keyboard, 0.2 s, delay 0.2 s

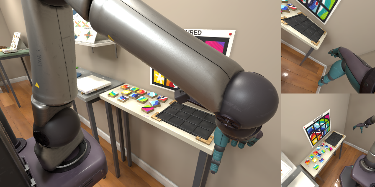R 201 309 272, 0 100 0, 69 0 73, 96, tips 15 -12 123, 21 106 124, 4 106 125, -13 107 122, -28 104 102. Base. Camera 437, -1 45 89, 100 2 0

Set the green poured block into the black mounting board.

> f6
